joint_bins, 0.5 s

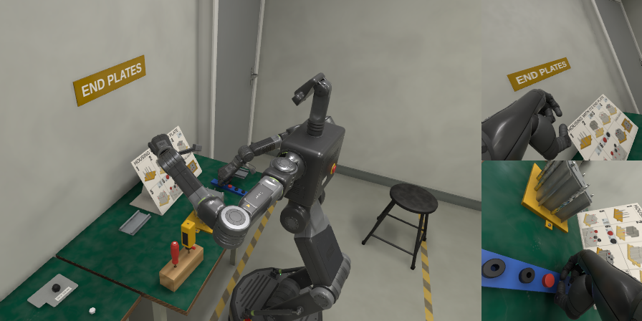R joints 48 40 -79 96 48 -37 -14, 457 -96 14, 27 -10 -96, 34 94 0, 0, tips 17 36 106, 19 55 108, 7 44 67, -10 40 59, -21 40 53. L joints 97 94 -83 112 127 -30 -18, 449 342 447, 44 -49 -75, -74 27 -61, 7, tips 18 -31 106, 18 -63 108, 6 -44 74, -10 -40 66, -21 -39 60. Torso joints 378. Base. Camera -351 1163 1138, 42 -73 -54, -85 -53 7

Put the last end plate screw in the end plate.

136 129 133 142 129 111 136 0 128 125 129 128 129 129 128 128 127 127 129 127 127 128 127 128 128 128 128 128 128 127 19 128 128 128 128 128 128 128 128 128 128 128 128 128 128 128 128 128 128 128
